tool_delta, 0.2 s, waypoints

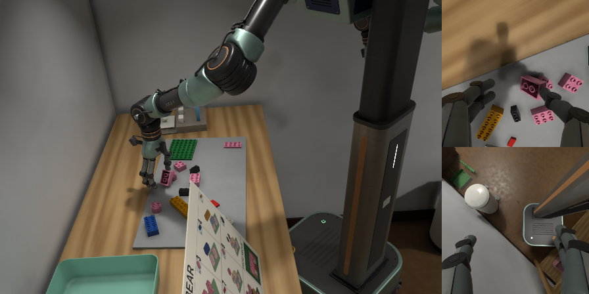R 547 676 1434, 27 94 -22, -69 3 -72, 126, tips 0 -75 146, 12 74 147, -12 74 147. L -247 774 1054, 0 100 1, 45 -1 89, 73, tips 0 49 145, 12 -42 147, -12 -41 147. Base. Camera 839, -4 54 84, 100 7 0

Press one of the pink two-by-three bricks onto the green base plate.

R500501500500500500500 L498482504502499500486t500492501i500500500m500500500 B500500500
